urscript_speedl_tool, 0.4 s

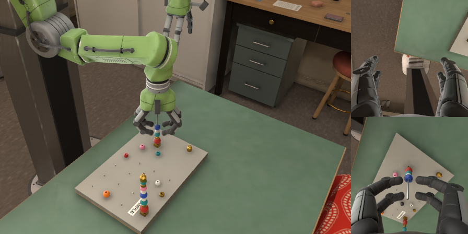R -26 635 708, 0 100 0, 100 0 1, 23, tips 18 -19 131, 18 20 130, -18 19 130, -18 -19 130. L 28 503 1025, 0 100 0, -34 0 -94, 126, tips 18 74 147, 18 -74 147, -18 -74 147, -18 74 147. Base. Camera 726, 2 63 77, 100 -4 0

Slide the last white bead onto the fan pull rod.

speedl(in_tool([-0.091, -0.006, -0.034, 0.01, -0.08, 0.43]), a=5) # right
rq_move(209) # right
set_thumb([0.000, 0.000, 0.000]) # right
set_index([0.000, 0.000, 0.000]) # right
set_middle([0.000, 0.000, 0.000]) # right
set_ring([0.000, 0.000, 0.000]) # right
speedl(in_tool([0.000, 0.000, 0.000, 0.00, 0.00, 0.00]), a=5) # left
rq_move(0) # left
set_thumb([0.000, 0.000, 0.000]) # left
set_index([0.000, 0.000, 0.000]) # left
set_middle([0.000, 0.000, 0.000]) # left
set_ring([0.000, 0.000, 0.000]) # left
set_base([0.000, 0.000, 0.000])
